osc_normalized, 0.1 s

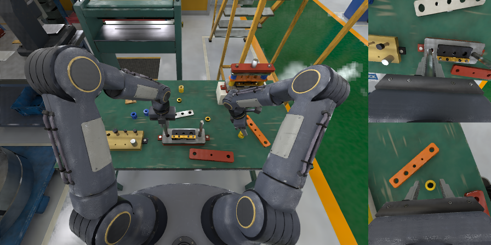R 467 -320 74, -13 -49 -86, -97 26 0, 52. L 453 94 130, 0 1 -100, 0 -100 -1, 18. Base. Head 0 56. Camera 45 -1 765, 56 0 -83, 0 -100 0

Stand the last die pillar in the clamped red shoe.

[0.000, 0.000, 0.000, 0.000, 0.000, 0.000, 0.06, -0.004, -0.004, -0.002, 0.000, 0.000, 0.000, 1.00, 0.000, 0.000, 0.000, 0.000, 0.000]
